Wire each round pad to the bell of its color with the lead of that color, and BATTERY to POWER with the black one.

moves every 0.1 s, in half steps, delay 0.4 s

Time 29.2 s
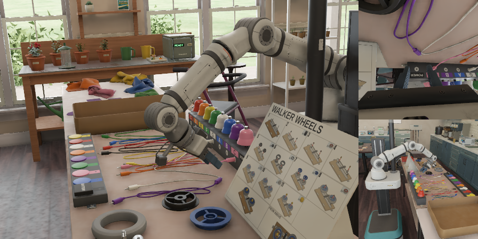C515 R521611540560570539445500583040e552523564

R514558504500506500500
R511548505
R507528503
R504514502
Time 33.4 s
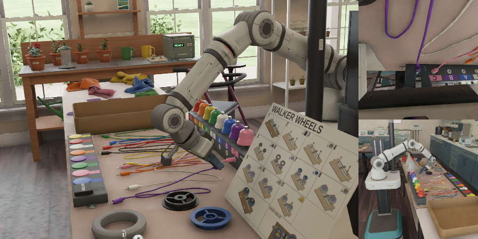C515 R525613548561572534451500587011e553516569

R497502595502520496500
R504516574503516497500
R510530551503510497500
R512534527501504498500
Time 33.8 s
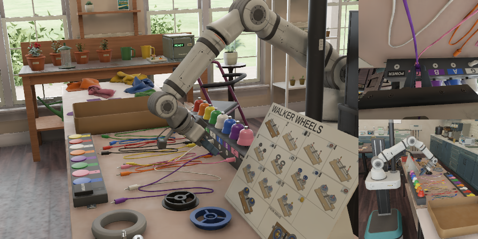C515 R524611569566571524465501594011e550508583

R510528511
R505516502
hold
hold
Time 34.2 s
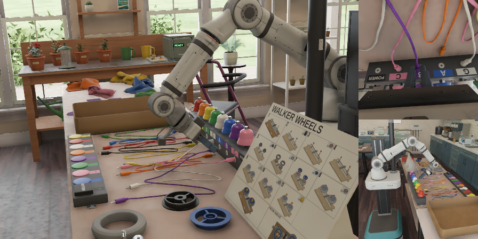C515 R525616581570569519473500596011e547509590

hold
R510500502
R520500504
R522500505
R520500504
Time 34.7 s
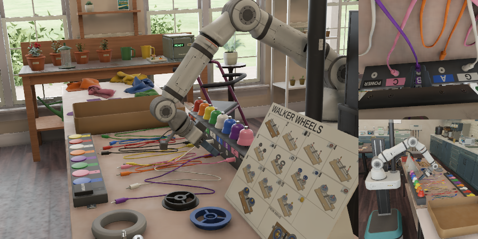C515 R526618581569569519473500596011e546509590

R517500505501500498500
R519498506
R522498505
R524498506502500496500
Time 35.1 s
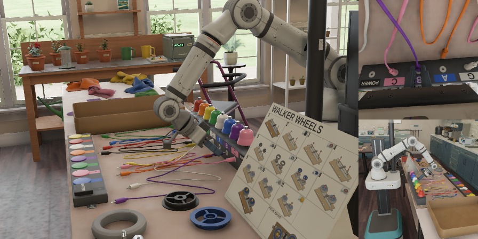C515 R529618582569570519473500596011e548507590

R524500506
hold
hold
hold
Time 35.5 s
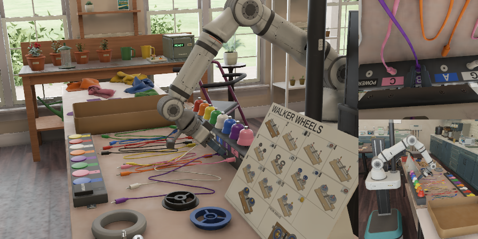C515 R531618583568570519473500596011e549505591

R508500501
R500500500501500498500
hold
hold
R498500499500500500510
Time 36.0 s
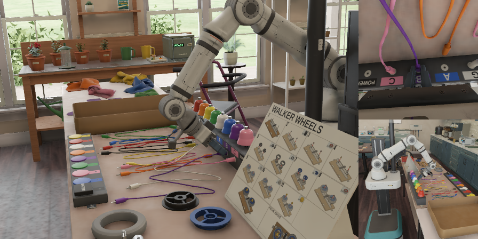C515 R532618583569570519473500596011e549505591

hold
hold
hold
hold
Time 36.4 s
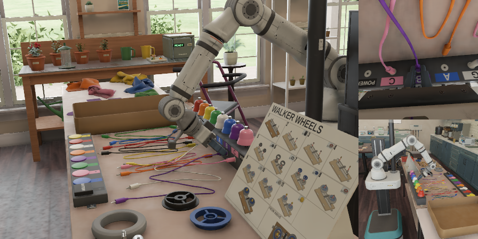C515 R532618583569569520473500596011e549506590

hold
R496486500
R489470500
R478458510501502498500
R470458524499504497520
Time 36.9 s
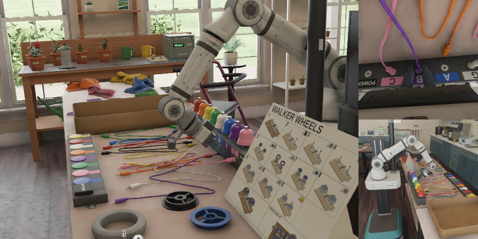C515 R532618583569570520473500596021e549506590

R463472549499508497500
R459490572501512498500
R454500585501516498500
R451504590500516500500
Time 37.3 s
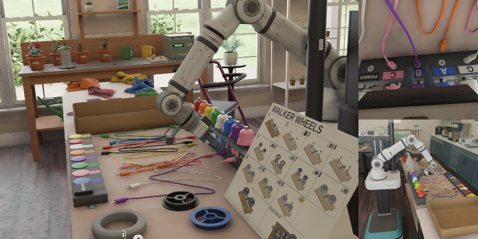C515 R529612584570569519474500596021e549504593

R452504593500514500500
R452504593500514500500
R450504594500514500500
R451502592501514503500
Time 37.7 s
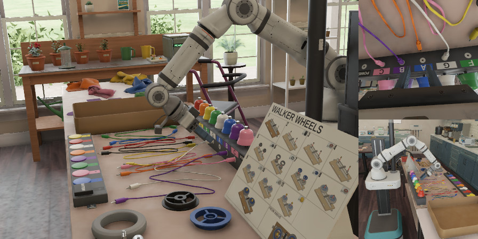C515 R519610599572568512483501599041e545507605

R456502585501512503500
R460504574501508503500
R471504555501506503500
R483500534
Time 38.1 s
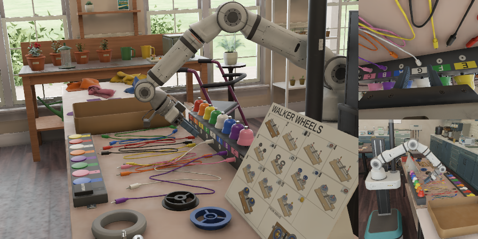C515 R508610619573568504494501600041e540514618

R494500515
R497500503
hold
hold
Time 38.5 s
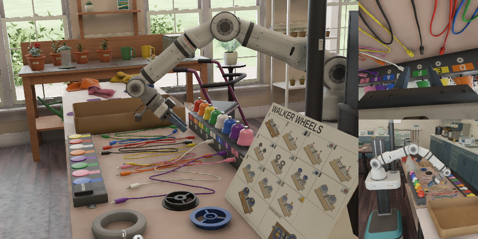C515 R501611633572570499501501600041e537520626

R508514501500500500483
R515532500500498500500
R519550502500496500500
R517558501500494500500
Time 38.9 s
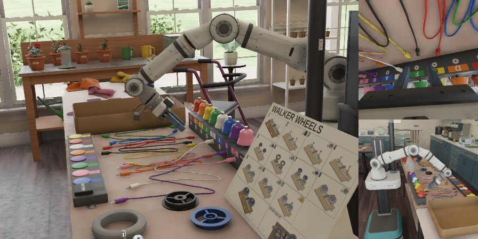C515 R500611634572570500500500600041e537521626

R513548501
R506528501
R504514500
R503508499
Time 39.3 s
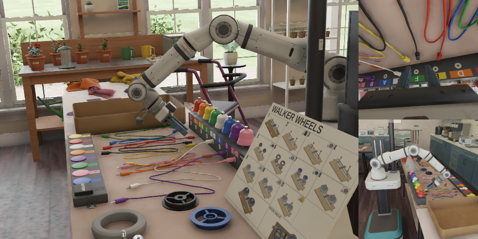C515 R504621634572570501498500600024e536523626

hold
R500502500500500500476
hold
hold
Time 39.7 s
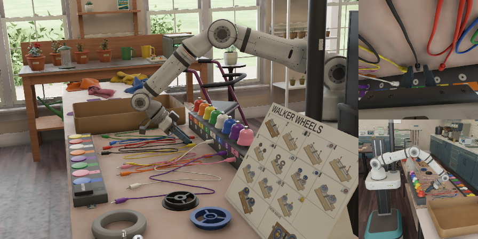C515 R505625634572570502497500600024e535525626

hold
hold
hold
hold
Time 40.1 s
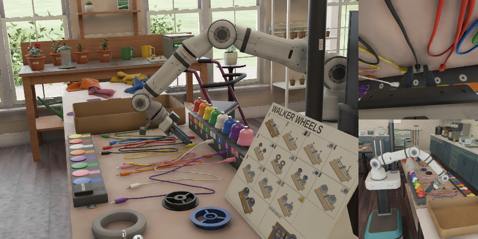C515 R505625634572570502497500600012e535525626

hold
R499486497
R498466495
R498442484
R503432469
R513448442
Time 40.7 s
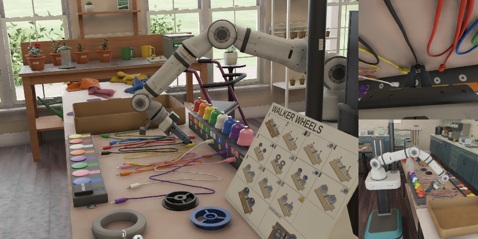C515 R505625634572570502497500600011e536525626

R526472417500498500500
R531490400500494500500
R534494395500492500500
R536498394498492499500
